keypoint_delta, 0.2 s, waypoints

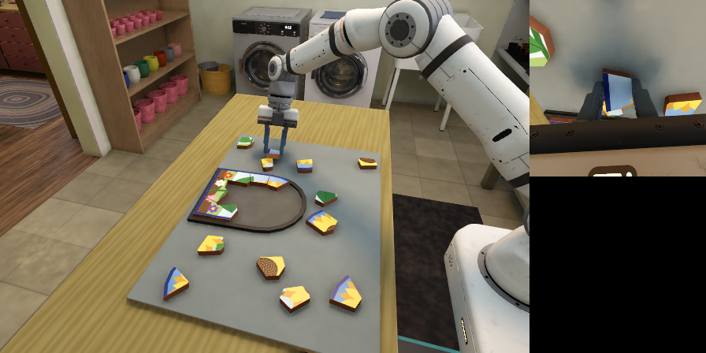R 23 504 804, -12 94 -32, 99 10 -8, 35. Camera 539, 0 60 80, 100 1 0

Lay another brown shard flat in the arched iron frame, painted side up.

R500491500504500499496499500
